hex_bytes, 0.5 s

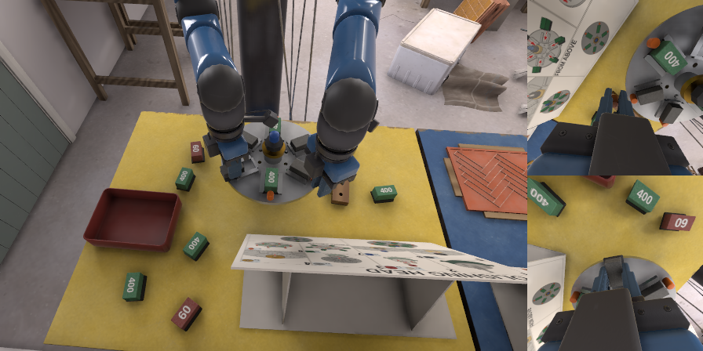R -65 546 381, 0 100 0, -43 0 90, 26. L 126 518 315, 0 100 0, -44 0 90, 14. Base. Camera 645, 1 84 55, 100 -1 0

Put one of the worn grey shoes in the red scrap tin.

A957BD76B80C811649FC4800800800800800800FFF800800800
